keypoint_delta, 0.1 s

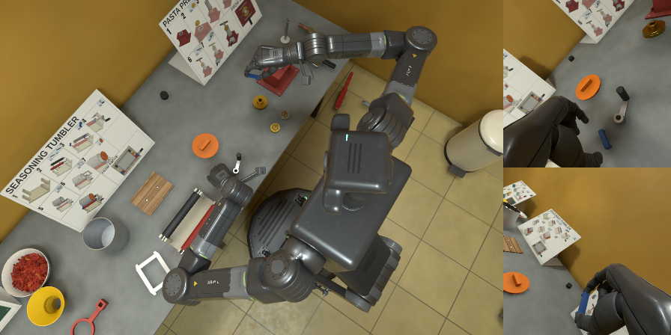R 2 984 617, -47 89 0, -89 -47 0, 19, tips 14 24 124, 17 70 126, 6 45 63, -10 43 56, -22 42 51. L -98 1156 302, 0 100 -1, 60 -1 -80, 34, tips 15 -13 125, 15 -80 126, 6 -44 75, -10 -40 66, -21 -39 59. Base. Camera 1225, -1 96 29, 100 1 0

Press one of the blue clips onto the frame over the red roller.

R500500500487493500513507500t503527491i502472490m500500500r500500500l501500500 L499529502503500496497500503t500500500i500500500m500500500r500500500l500500500
